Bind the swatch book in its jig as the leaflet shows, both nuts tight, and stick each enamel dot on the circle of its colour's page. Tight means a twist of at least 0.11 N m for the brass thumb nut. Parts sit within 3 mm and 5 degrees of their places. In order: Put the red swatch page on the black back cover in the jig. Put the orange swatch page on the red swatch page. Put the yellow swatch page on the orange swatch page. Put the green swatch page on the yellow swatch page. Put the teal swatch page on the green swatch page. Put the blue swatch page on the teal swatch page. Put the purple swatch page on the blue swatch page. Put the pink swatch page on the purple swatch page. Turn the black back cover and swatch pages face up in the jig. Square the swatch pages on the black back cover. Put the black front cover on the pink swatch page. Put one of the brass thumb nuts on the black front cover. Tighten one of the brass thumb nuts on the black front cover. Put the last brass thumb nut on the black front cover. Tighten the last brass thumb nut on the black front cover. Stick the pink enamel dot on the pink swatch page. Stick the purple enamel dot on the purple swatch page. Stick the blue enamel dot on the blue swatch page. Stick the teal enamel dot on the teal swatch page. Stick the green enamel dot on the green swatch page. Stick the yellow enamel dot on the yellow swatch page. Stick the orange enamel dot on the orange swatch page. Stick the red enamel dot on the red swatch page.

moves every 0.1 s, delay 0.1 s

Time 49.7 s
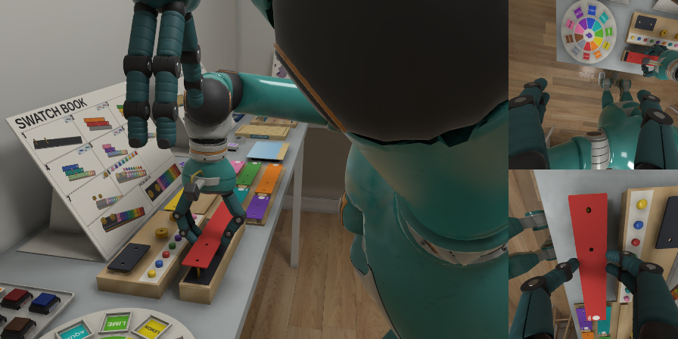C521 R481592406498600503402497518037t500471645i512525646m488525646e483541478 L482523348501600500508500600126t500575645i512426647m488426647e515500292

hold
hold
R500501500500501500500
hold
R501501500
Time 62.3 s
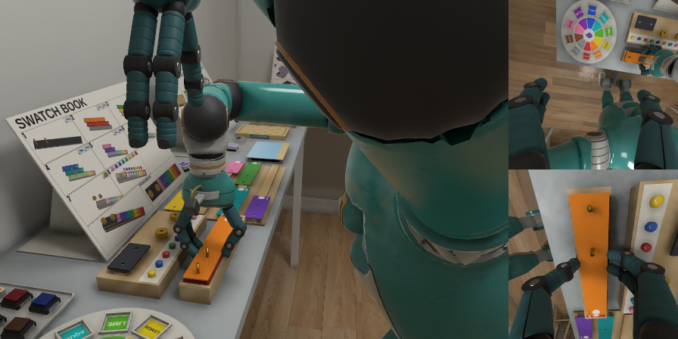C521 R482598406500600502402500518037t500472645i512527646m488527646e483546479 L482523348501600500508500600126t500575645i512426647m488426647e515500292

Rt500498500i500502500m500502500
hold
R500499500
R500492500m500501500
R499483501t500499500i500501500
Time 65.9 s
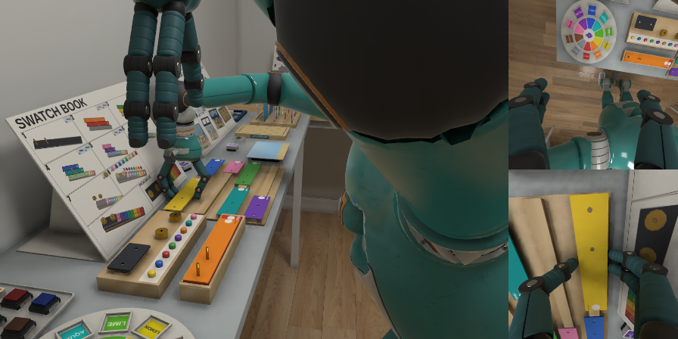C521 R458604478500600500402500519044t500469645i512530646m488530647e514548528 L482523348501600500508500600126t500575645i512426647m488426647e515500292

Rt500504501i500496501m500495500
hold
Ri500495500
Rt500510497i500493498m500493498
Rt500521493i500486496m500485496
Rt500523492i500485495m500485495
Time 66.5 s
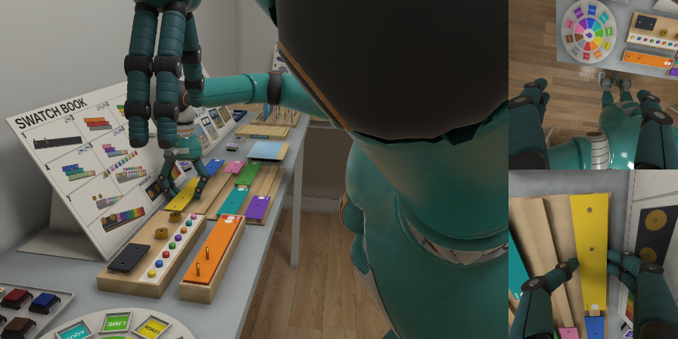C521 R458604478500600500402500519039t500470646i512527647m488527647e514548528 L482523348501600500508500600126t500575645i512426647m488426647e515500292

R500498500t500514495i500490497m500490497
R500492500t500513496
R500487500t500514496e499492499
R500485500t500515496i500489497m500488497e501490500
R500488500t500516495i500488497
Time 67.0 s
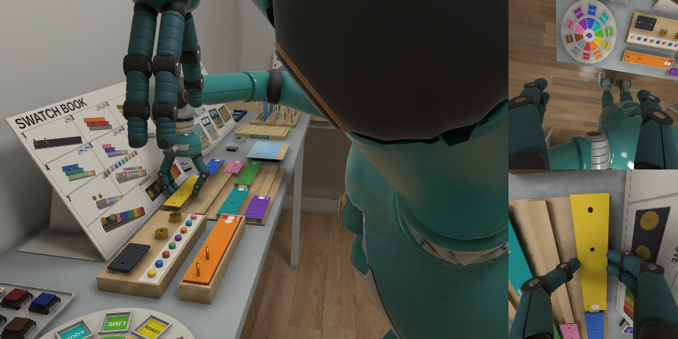C521 R458601478500600500402500519037t500473645i512527646m488526646e514546528 L482523348501600500508500600126t500575645i512426647m488426647e515500292

R500495500
hold
hold
hold
R500491498
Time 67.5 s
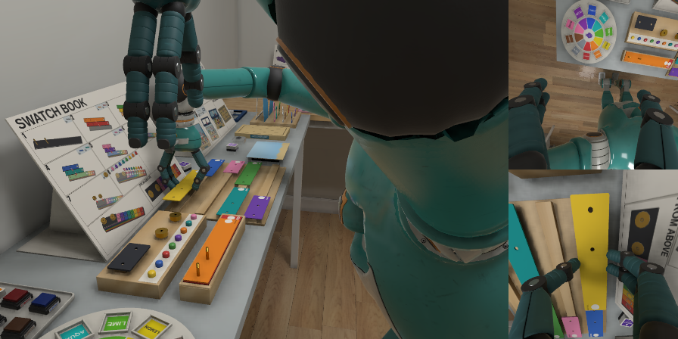C521 R458598478500600500402500519037t500473645i512527646m488526646e514544527 L482523348501600500508500600126t500575645i512426647m488426647e515500291

R501483495
R505481483
R510484469
R513489459
R514495453501499500500
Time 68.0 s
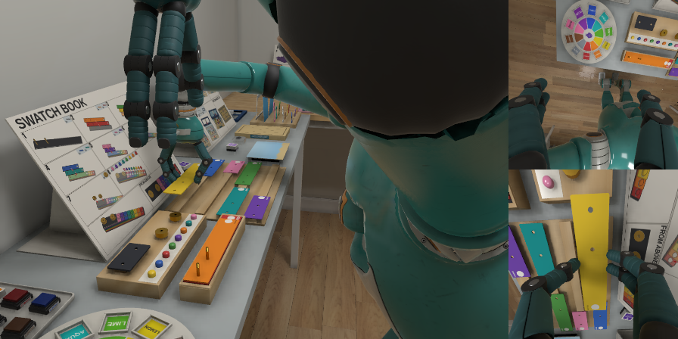C521 R461590468499600500402499519037t500473645i512527646m488526646e511542525 L482523348501600500508500600126t500575645i512426647m488426647e515500291

R514497452
R514498452e475498474
R514498451e476497473
R515498451499500499500
R515497452
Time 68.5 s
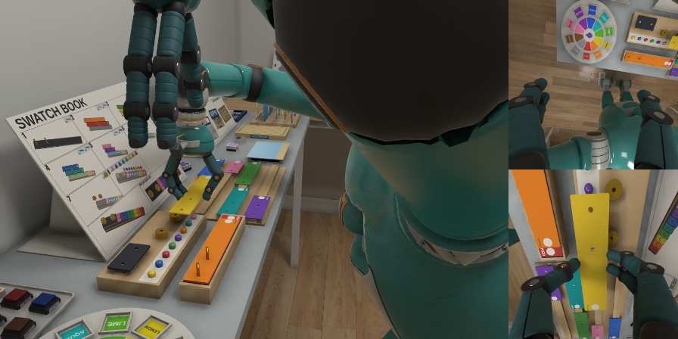C521 R470588442499600501402499518037t500473645i512527646m488526646e498542511 L482522348501600499508500600126t500575645i512426647m488426647e515500292

R514498452
R514498452
R514498452
R513499455500499500500
R512502460
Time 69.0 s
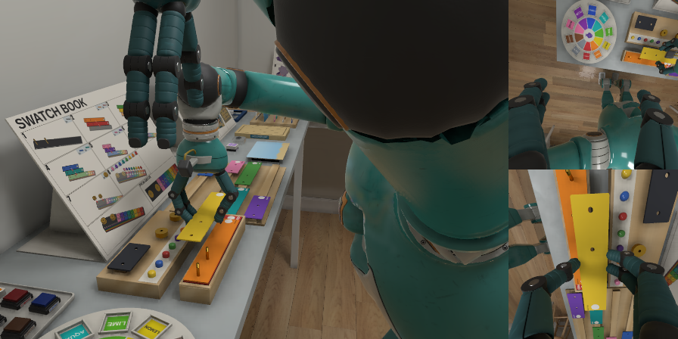C521 R479587415500600501402500518037t500473645i512527646m488526646e486541490 L482523348501600499508500600126t500575645i512426647m488426647e515500292

R508507475
R503512489
R501511498
R500508500
R500505500
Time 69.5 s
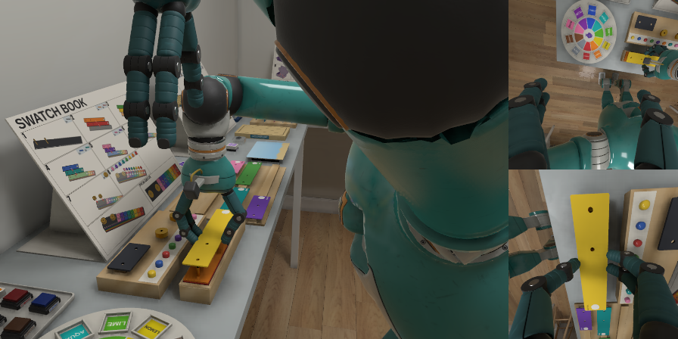C521 R482592406500600501401500517037t500473645i512527646m488526646e483543479 L482523348501600499508500600126t500575645i512426647m488426647e515500292

R500503500
hold
hold
hold
R500502500500500499500
R499504500500500498500
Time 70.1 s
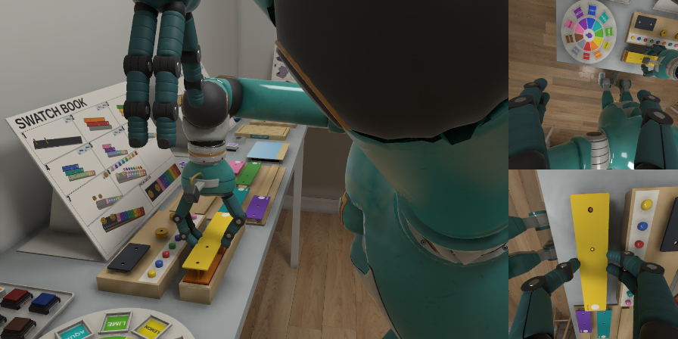C521 R482593406500600500401500517037t500473645i512527646m488526646e483544479 L482523348501600500508500600126t500575645i512426647m488426647e515500292

R499505500
R500504500500500499500e500499500
hold
R500501500
hold
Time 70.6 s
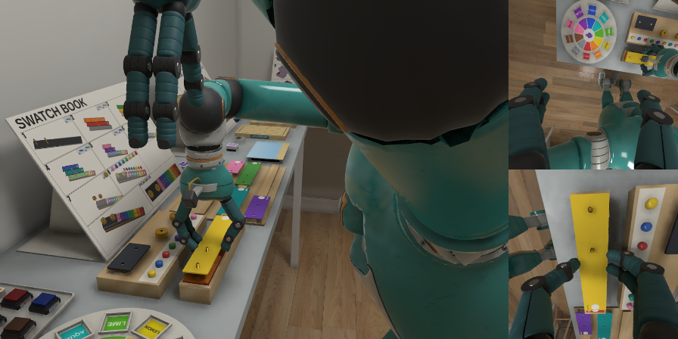C521 R482595406503600501401502517037t500473645i512526646m488526646e483545479 L482523348501600500508500600126t500575645i512426647m488426647e515500292

hold
R500504500
R500508500
R500507500
R500504500t500512497i500491498m500490498
Rt500504499i500497499m500497499
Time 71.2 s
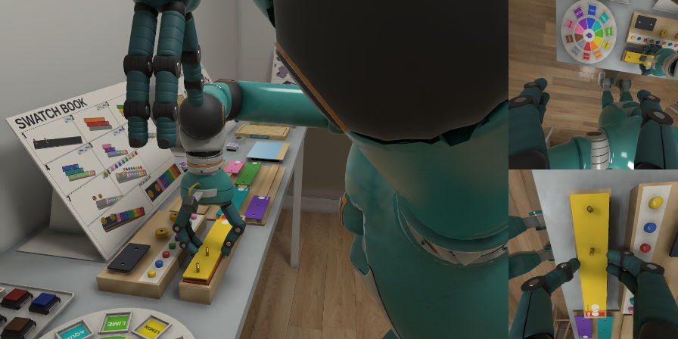C521 R482597406503600501401502517037t500473645i512526646m488526646e483546480 L482523348501600500508500600126t500575645i512426647m488426647e515500292

Rt500499500i500501500m500501500
Rt500498500i500502500m500502500
Rt500498500i500502500m500502500
hold
R500499500
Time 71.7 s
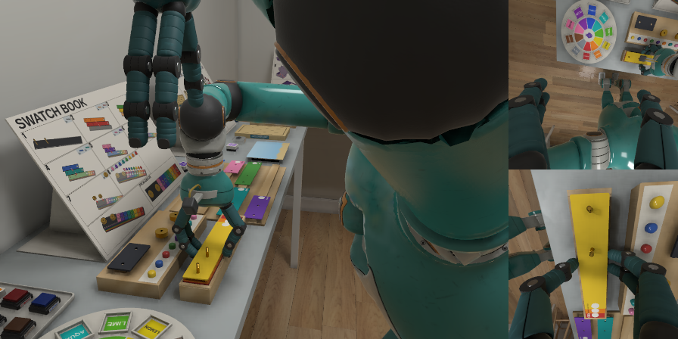C521 R482598406503600501401502517041t500470645i512529646m488528646e483546480 L482523348501600500508500600126t500575645i512426647m488426647e515500292

R500492500i500501500m500501500
R501483502m500501500
R502477511t500499500
R504476522i500501500m500501500
R506487536
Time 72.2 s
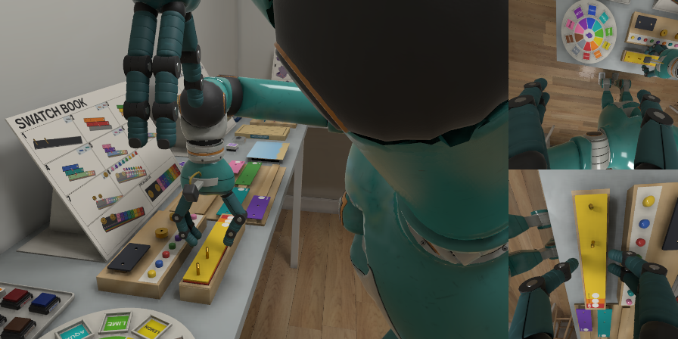C521 R482591408502600500401502517043t500469645i512530646m488530646e484543481 L482523348501600500508500600126t500575645i512426647m488426647e515500292

R507499546500500500500
R507505550
R507505551
R508505551e532497547
R508505551501501501500e537496547
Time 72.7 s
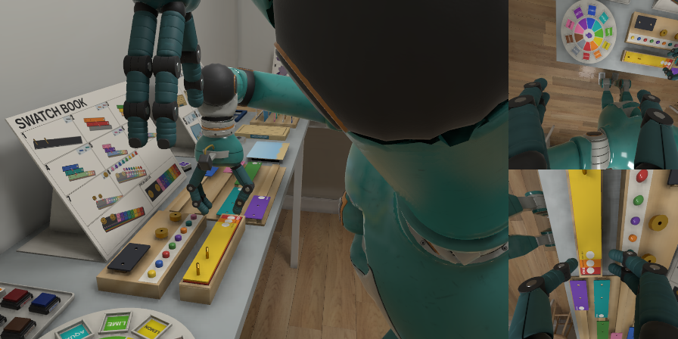C521 R485589432502600500402502517044t500469645i512530646m488530646e493543505 L482523348501600500508500600126t500575645i512426647m488426647e515500292

R507505551
R507505551500500500500
R508505550
R508505550
R508505550
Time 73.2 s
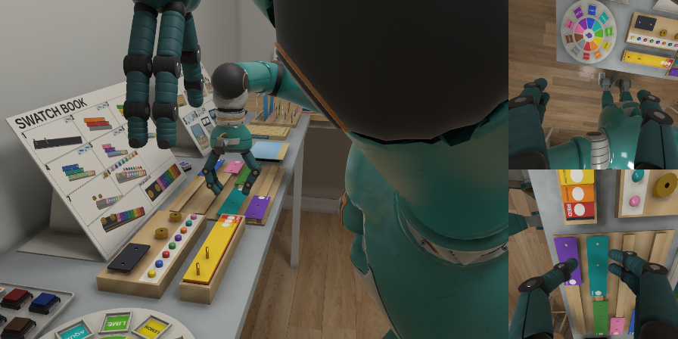C521 R488592461501600500402501518044t500469645i512530646m488530646e516541529 L482523348501600500508500600126t500575645i512426647m488426647e515500292

R507505551
R507505551
R508505550500501501500
R508505550
R508505550
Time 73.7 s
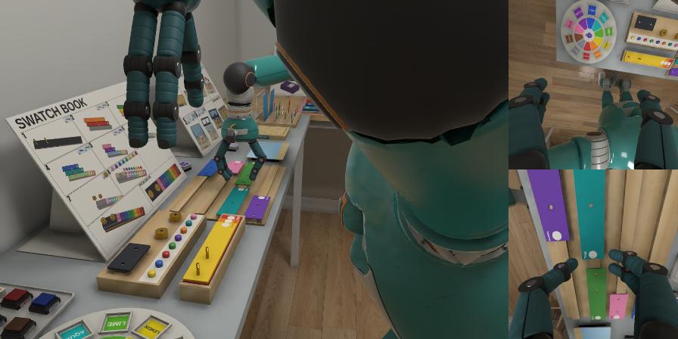C521 R492595489500600500402501518044t500469645i512530646m488530646e545532540 L482523348501600500508500600126t500575645i512426647m488426647e515500292

R507504547
R506504543
R504503532501500501500
R503502520
R502501510
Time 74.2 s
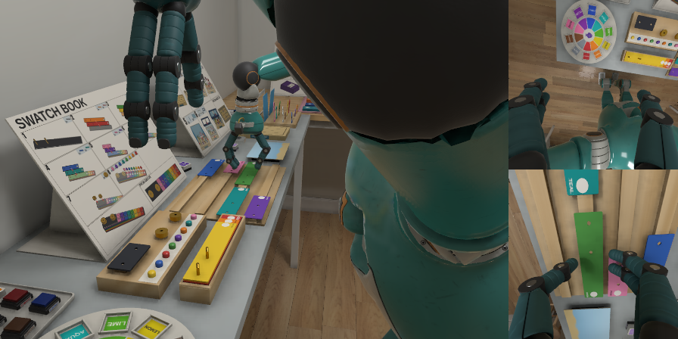C521 R495597513500600500402500519044t500469645i512530646m488530646e563522539 L482523348501600500508500600126t500575645i512426647m488426647e515500292

hold
hold
hold
R502504499e500504501
R504509499
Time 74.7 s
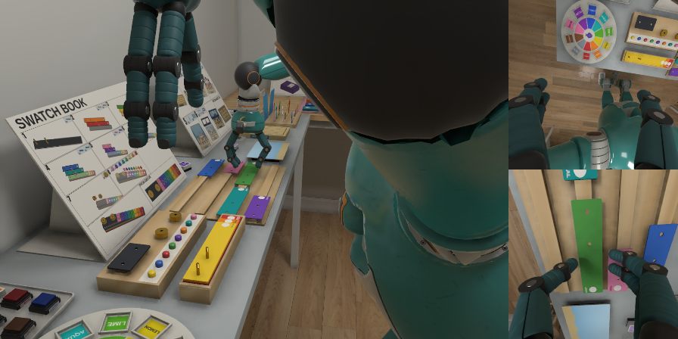C521 R495598515499600501402499519044t500469645i512530646m488530646e564522539 L482523348501600500508500600126t500575645i512426647m488426647e515500292

R503511500
R501512500500500499500
R500511500
R500509500
R500505500
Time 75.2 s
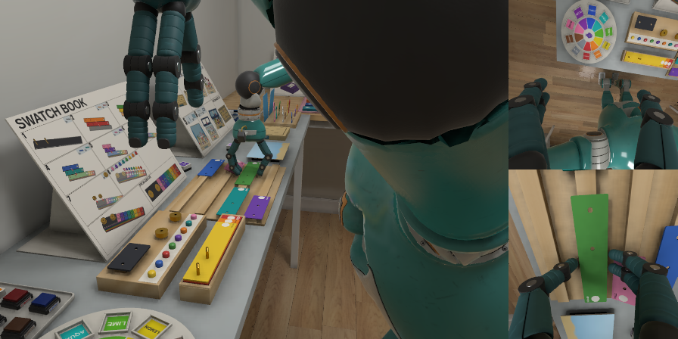C521 R496604515500600501402500519044t500469645i512530646m488530646e563523539 L482523348501600500508500600126t500575645i512426647m488426647e515500292

hold
Rt500499501
Rt500504501i500496501m500496501
hold
Rt500505500i500495500m500495500
Rt500507499i500495499m500495499
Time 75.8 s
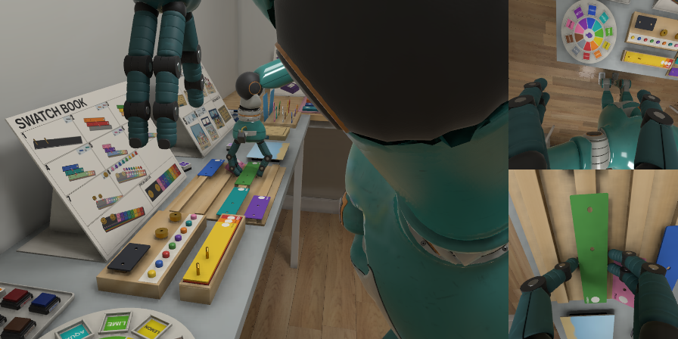C521 R496604515500600501402500519042t500469646i512530647m488528647e563523539 L482523348501600500508500600126t500575645i512426647m488426647e515500292

Rt500519494i500485496m500487496
Rt500528490i500480494m500480494
R499499500t500525491i500485496m500483495
R499493500t500522493m500484496
R499487500t500517494i500489497m500487496
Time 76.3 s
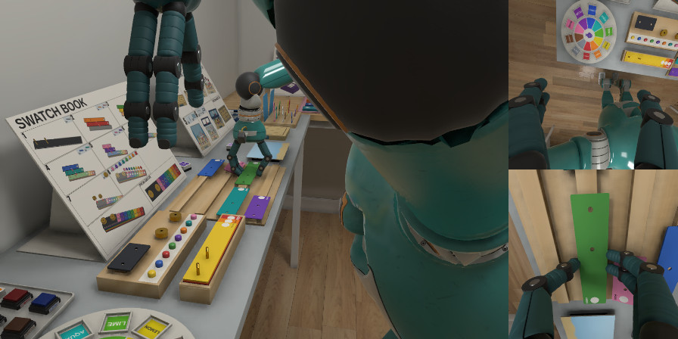C521 R496603515501600501402500518036t500473645i512526646m488526646e563523539 L482523348501600500508500600126t500575645i512426647m488426647e515500292

R500485500t500512497i500492499m500490498
R500488500
Ri500491498
hold
hold
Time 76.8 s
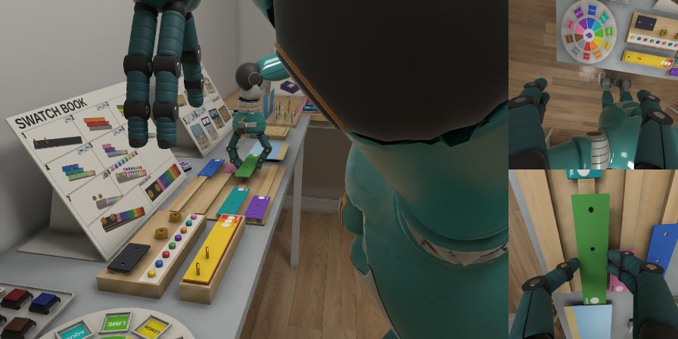C521 R496598515500600501402500518037t500472645i512527647m488526647e565522539 L482523348501600500508500600126t500575645i512426647m488426647e515500292

R500492498
R500484495t500511497i500492498m500490497
R498481482
R495483468
R493490457
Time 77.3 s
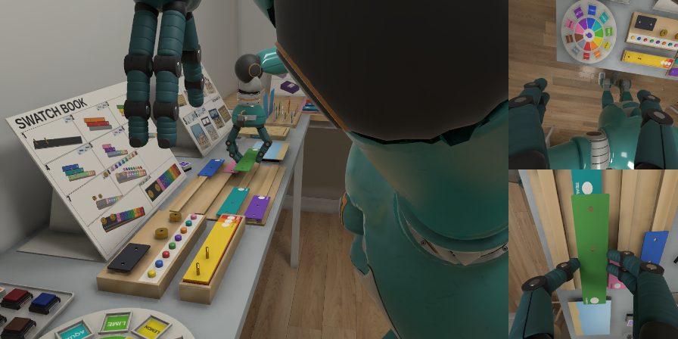C521 R496591509500600501402500519037t500472645i512527647m488526647e564522539 L482523348501600500508500600126t500575645i512426647m488426647e515500292

R492496452
R491498450499499500500
R491499451e453520498
R492499450e448518492
R492498450
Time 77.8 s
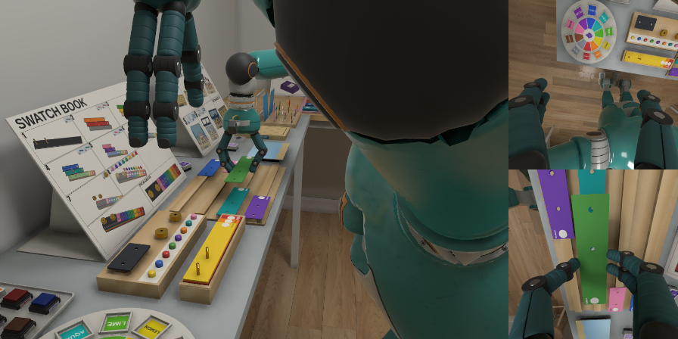C521 R492589483500600500402500518037t500472645i512527647m488526646e543532540 L482523348501600499508501600126t500575645i512426647m488426647e515500292

R492498450
R492499450
R492499450
R492498449
R492498450
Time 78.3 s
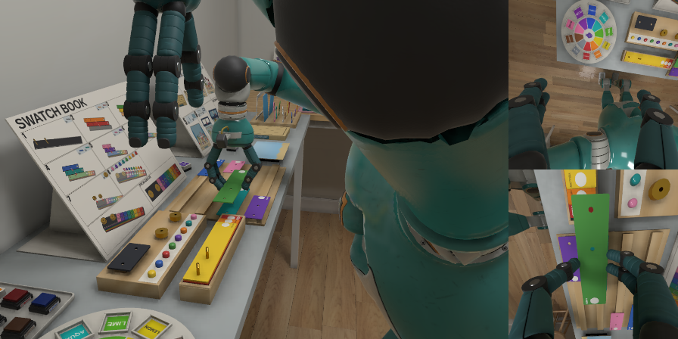C521 R488588454500600500402500518037t500472645i512527647m488526646e513541527 L482523348501600499508501600126t500575645i512426647m488426647e515500292

R492499451
R492498451499499500500
R492498450
R492499450e473496453
R492499450
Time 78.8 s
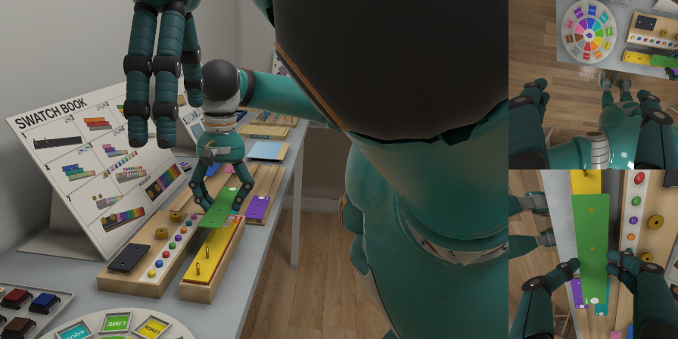C521 R485587427501600500401501517037t500472645i512527647m488526646e492543502 L482523348501600499508501600126t500575645i512426647m488426647e515500292

R492499454
R494502459
R496507474
R498512489
R499511498
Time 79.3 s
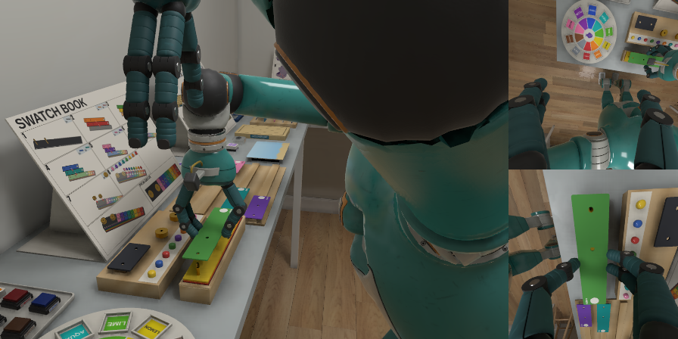C521 R482589406500600500401500517037t500472645i512527647m488526646e483542480 L482523348501600500508500600126t500575645i512426647m488426647e515500292

R500508500
R500505500
R500503500
hold
hold
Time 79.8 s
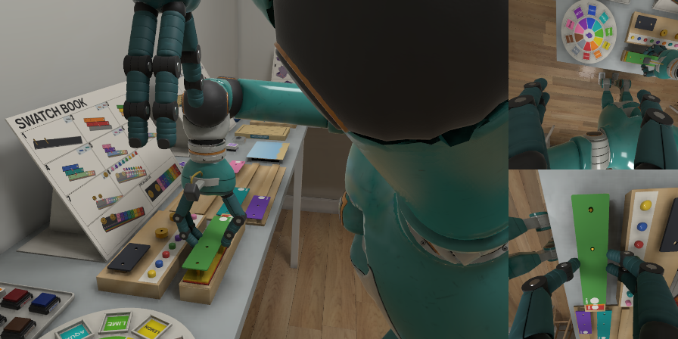C521 R482593406500600499401500517037t500472645i512527647m488526646e483545480 L482523348501600500508500600126t500575645i512426647m488426647e515500292

hold
R500502500
R500504500
R500505500
R500504500
R500503500
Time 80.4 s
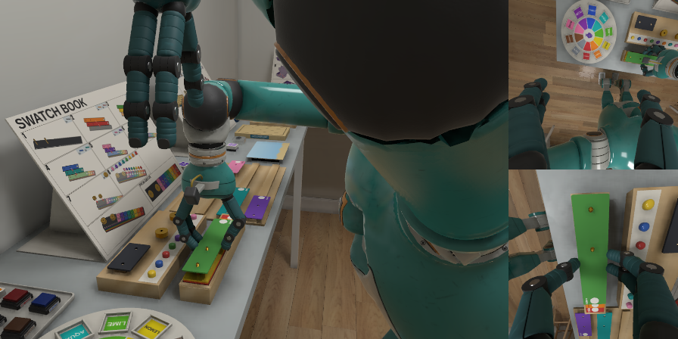C521 R482594406500600499401500517037t500472645i512527647m488526646e483546480 L482523348501600500508500600126t500575645i512426647m488426647e515500292

hold
hold
hold
R500504500
R500508500
R500507500
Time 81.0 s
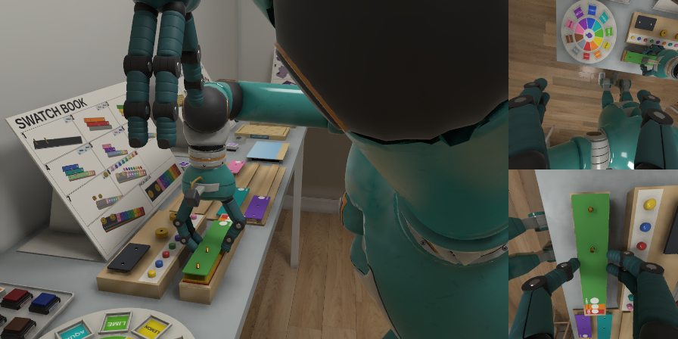C521 R482595406500600499401500517037t500472645i512527647m488526646e483547480 L482523348501600500508500600126t500575645i512426647m488426647e515500292

R500504500t500509498i500493498m500493498
Rt500503499i500498499m500497499
Rt500499500i500501500m500501500
Rt500498500i500502500m500502500
Rt500497500i500503500m500503500
hold
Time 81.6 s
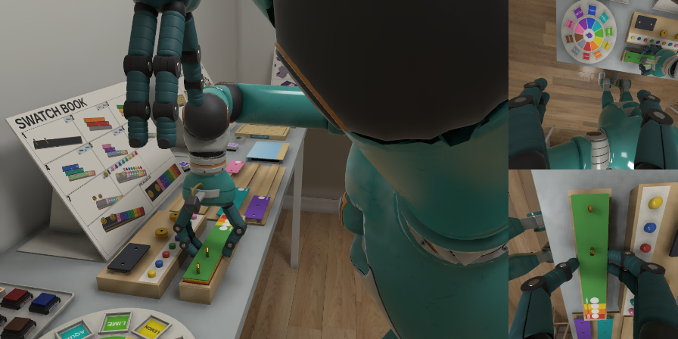C521 R482598406500600499401500517040t500470645i512528647m488528646e483548480 L482523348501600500508500600126t500575645i512426647m488426647e515500292

R500499500t500499500
R500492500m500501500
R500483502
R502477511
R504478524
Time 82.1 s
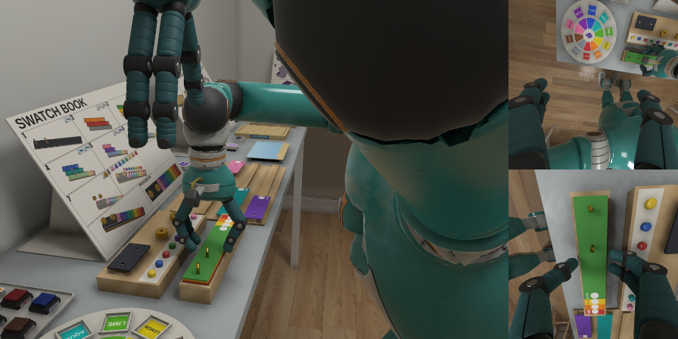C521 R482594406500600499401500517044t500469645i512530647m488530646e483546481 L482523348501600500508500600126t500575645i512426647m488426647e515500292

R506490537
R507503546
R507508550501501500500e523502548
R507508551e528500548
R508508550
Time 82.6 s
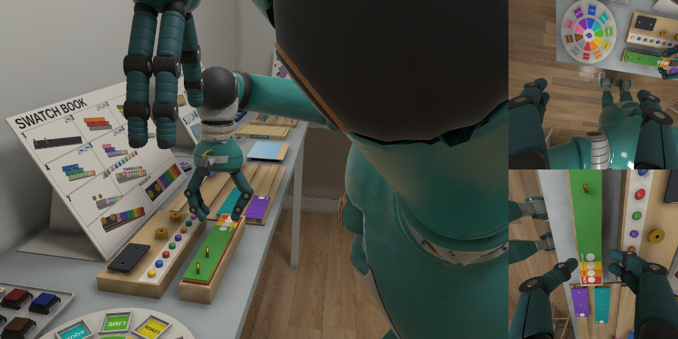C521 R484590427500600499402500517044t500469645i512530647m488530646e491544501 L482523348501600500508500600126t500575645i512426647m488426647e515500292

R508509550501501499500
R507509550
R507508550500501500500
R507507547
R507507542
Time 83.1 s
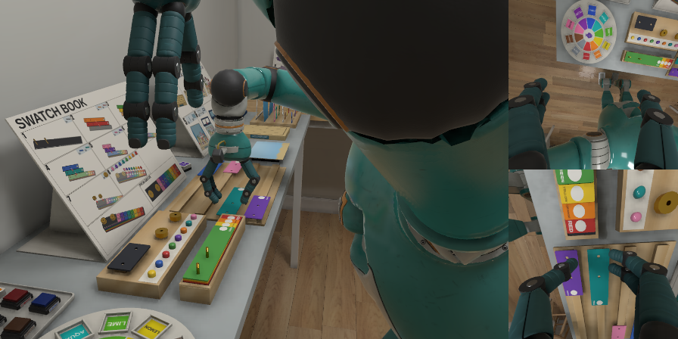C521 R488595455500600500402500519044t500469645i512530647m488530646e512544526 L482523348501600500508500600126t500575645i512426647m488426647e515500292

R505505531501501500500
R503503520
R501502509
hold
R500500500
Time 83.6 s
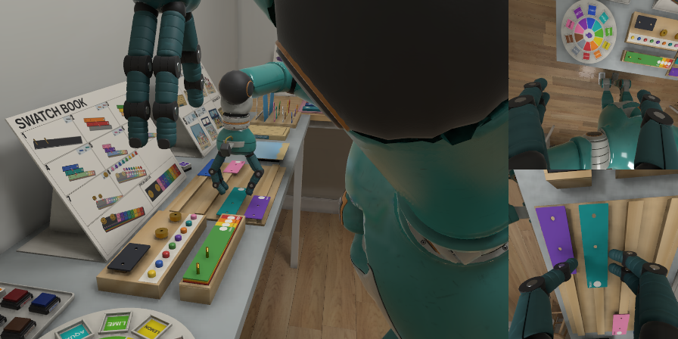C521 R490597470500600500402500520044t500469645i512530647m488530646e527541535 L482523348501600500508500600126t500575645i512426647m488426647e515500292

hold
R499501500
R498504500
R497509500
R497512500500499499500
R498513500
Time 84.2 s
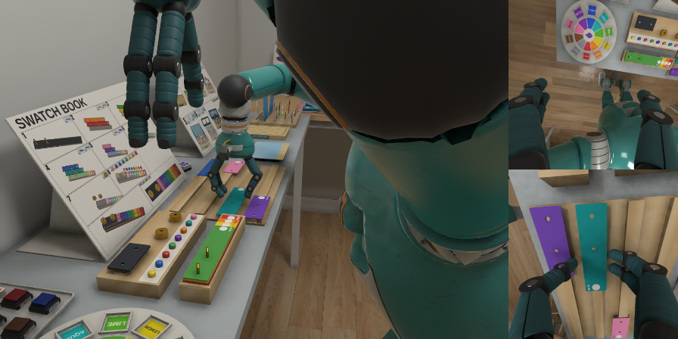C521 R489600470500600500402500520044t500469645i512530647m488530646e526542535 L482523348501600500508500600126t500575645i512426647m488426647e515500292

R499512499
R500509499
R500504500
hold
Rt500505500i500495500m500495500
hold
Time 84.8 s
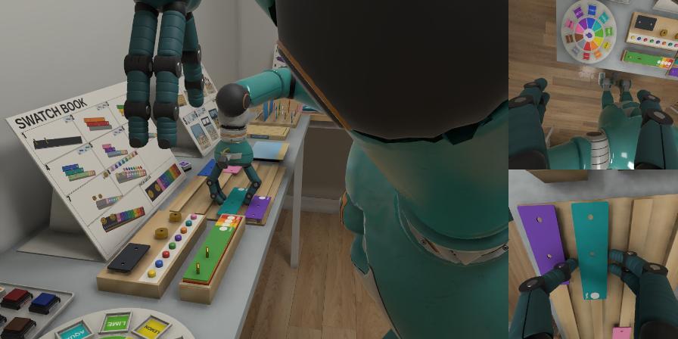C521 R488604470500600500402500519044t500469645i512530646m488530646e525544535 L482523348501600500508500600126t500575645i512426647m488426647e515500292

hold
Rt500506499
Rt500517495i500488497m500489497
Rt500527490i500481494m500481494
R500499500
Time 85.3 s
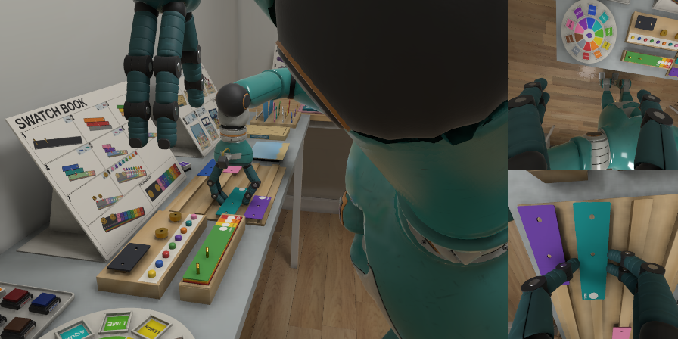C521 R488604470500600500402500519037t500472645i512527646m488526646e525544535 L482523348501600500508500600126t500575645i512426647m488426647e515500292

R501492500t500522492i500482495e501493501
R500487500t500518494i500485496m500484495
R500485500t500516495i500487497m500486496
R500488500
hold
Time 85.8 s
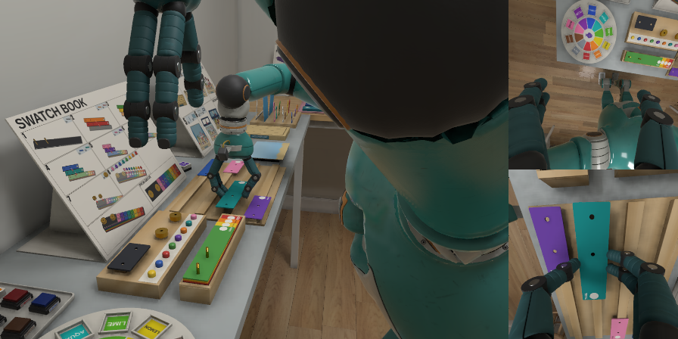C521 R488599470500600500402500519036t500473645i512527646m488526646e525542535 L482523348501600500508500600126t500575645i512426647m488426647e515500292

hold
hold
R500492498
R500484494
R498481481
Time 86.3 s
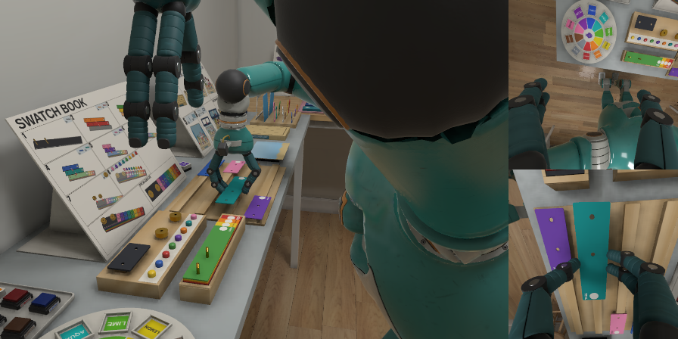C521 R488595469500600500402500519036t500473645i512527646m488526646e525541534 L482523348501600500508500600126t500575645i512426647m488426647e515500292

R495483466
R493489456500499500500
R493495451e454504465
R494498450500499500500e457502461
R494497450
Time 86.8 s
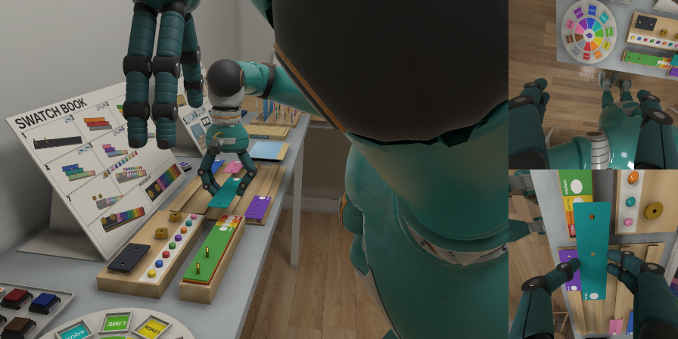C521 R486589451500600500402500518036t500473645i512527646m488526646e507542521 L482523348501600499508500600126t500575645i512426647m488426647e515500292

R493497449
R493498449500499500500
R493497449
R493497450500499501500
R494498453
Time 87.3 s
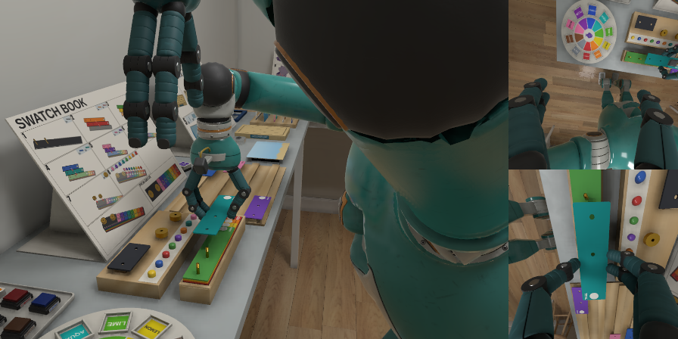C521 R483588420501600501401500517036t500473645i512527646m488526646e488542495 L482523348501600499508501600126t500575645i512426647m488426647e515500292

R495501458499499500500
R496507473
R498512489
R500511497
R500508500
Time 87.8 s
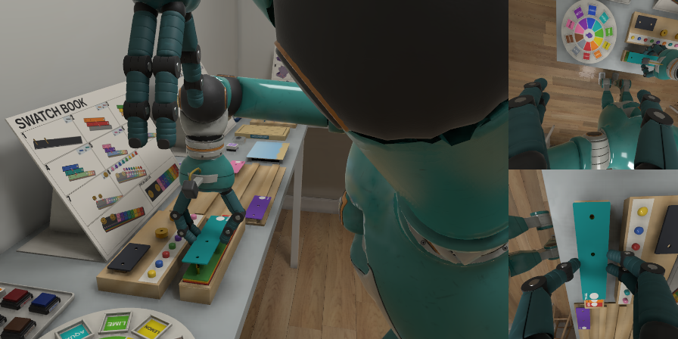C521 R481591404500600501401500515036t500473645i512527646m488526646e483543477 L482523348501600499508500600126t500575645i512426647m488426647e515500292

R500505500
R500503500
hold
hold
hold
R500502500
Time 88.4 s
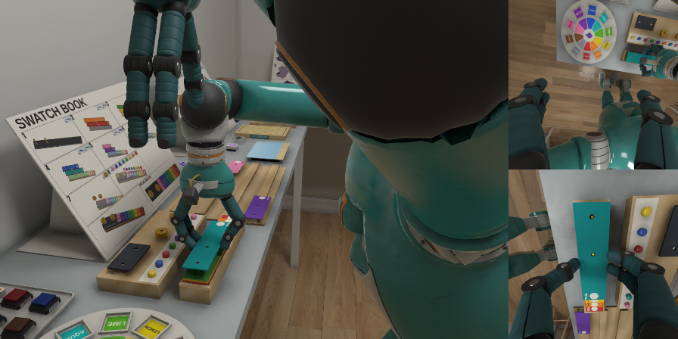C521 R482593404500600500401500515036t500473645i512527646m488526646e483545477 L482523348501600500508500600126t500575645i512426647m488426647e515500292

R500504500
R500505500
R500504500
hold
R500501500
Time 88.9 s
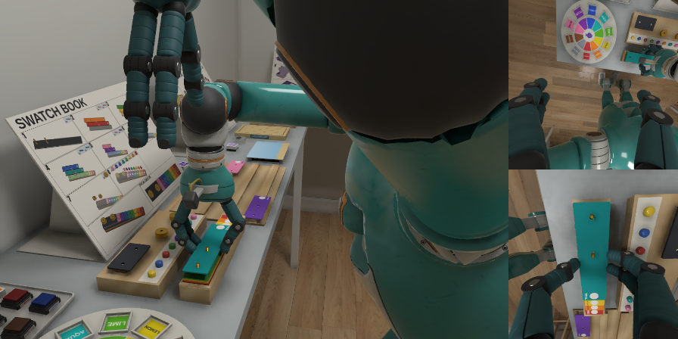C521 R481595404500600500401500515036t500473645i512527646m488526646e483546478 L482523348501600500508500600126t500575645i512426647m488426647e515500292

hold
hold
R500503500
R500507500
R500506500501500500500
R500503500t500512497i500490498m500489497
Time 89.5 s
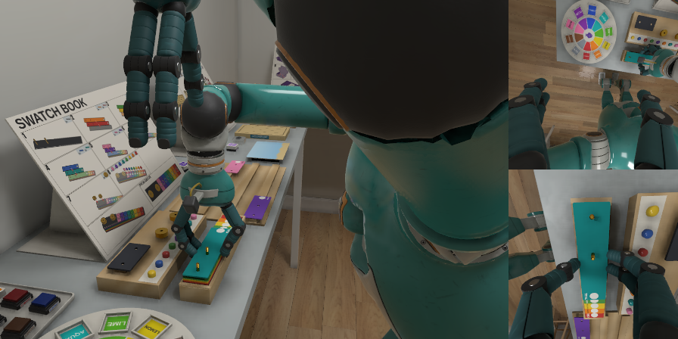C521 R482597404500600501401500515036t500473645i512527646m488526646e483547478 L482523348501600500508500600126t500575645i512426647m488426647e515500292

Rt500504499i500497499m500496499
R500501500t500499500i500501500m500501500
Rt500498500i500502500m500502500
Ri500502500m500502500
hold
